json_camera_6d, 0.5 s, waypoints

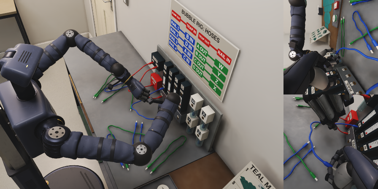R 96 140 1345, -14 86 49, -6 -50 86, 0, tips 19 36 106, 19 56 108, 7 45 63, -10 43 56, -22 42 51. L 30 17 1357, 70 33 64, -30 -68 67, 11, tips 15 -28 124, 15 -65 125, 7 -43 74, -10 -41 66, -21 -39 60. Base. Camera 1157, 0 -71 -71
{"right": {"position": [0.096, 0.140, 1.345], "rotation": [-0.988, -0.096, -0.124, -0.060, -0.499, 0.865], "gripper": 0.000, "thumb": [0.019, 0.036, 0.106], "index": [0.019, 0.056, 0.108], "middle": [0.007, 0.045, 0.063], "ring": [-0.010, 0.043, 0.056], "little": [-0.022, 0.042, 0.051]}, "left": {"position": [0.030, 0.017, 1.357], "rotation": [-0.653, 0.659, 0.374, -0.298, -0.677, 0.673], "gripper": 0.011, "thumb": [0.015, -0.028, 0.124], "index": [0.015, -0.065, 0.125], "middle": [0.007, -0.043, 0.074], "ring": [-0.010, -0.041, 0.066], "little": [-0.021, -0.039, 0.060]}, "base": [0.000, 0.000, 0.000]}

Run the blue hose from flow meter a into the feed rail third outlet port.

{"right": {"position": [0.086, 0.115, 1.370], "rotation": [-0.986, -0.052, -0.158, -0.112, -0.496, 0.861], "gripper": 0.000, "thumb": [0.019, 0.050, 0.099], "index": [0.023, 0.040, 0.097], "middle": [0.007, 0.045, 0.063], "ring": [-0.011, 0.043, 0.056], "little": [-0.022, 0.042, 0.051]}, "left": {"position": [0.025, 0.009, 1.364], "rotation": [-0.649, 0.666, 0.366, -0.315, -0.674, 0.668], "gripper": 0.011, "thumb": [0.015, -0.028, 0.124], "index": [0.015, -0.066, 0.126], "middle": [0.006, -0.044, 0.074], "ring": [-0.010, -0.040, 0.065], "little": [-0.021, -0.039, 0.059]}, "base": [0.000, 0.000, -0.042]}
